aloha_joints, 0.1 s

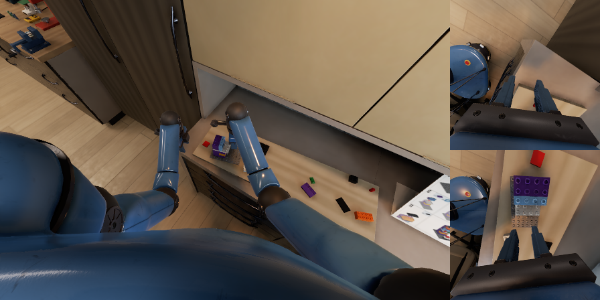R joints -33 31 78 -2 -105 112, 541 77 904, 8 1 -100, 98 18 8, 29. L joints 16 13 91 2 -100 -106, 517 332 824, 8 -2 -100, 100 0 8, 41. Torso joints 686. Base. Camera 95 15 1596, 50 12 -86, 23 -97 0
[0.281, 0.233, 1.582, 0.041, -1.745, -1.846, 0.44, -0.580, 0.543, 1.358, -0.036, -1.832, 1.961, 0.31, 0.686, 0.000, 0.000, 0.000]

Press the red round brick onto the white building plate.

[0.281, 0.232, 1.583, 0.041, -1.744, -1.846, 0.44, -0.506, 0.430, 1.479, -0.046, -1.818, 1.797, 0.28, 0.686, 0.000, 0.000, 0.000]
